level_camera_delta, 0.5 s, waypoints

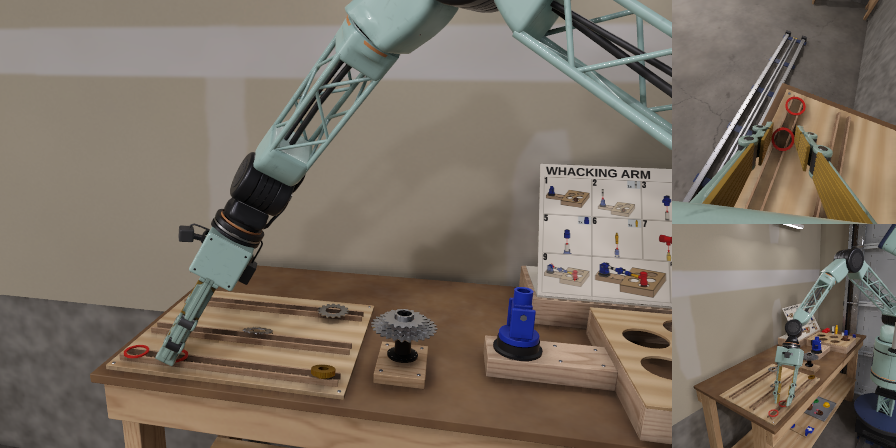R -290 480 887, -50 87 -3, -6 0 100, 43. Base. Camera 519, 0 27 96, 100 -1 0

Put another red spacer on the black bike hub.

R504486501500501500489 B500500500
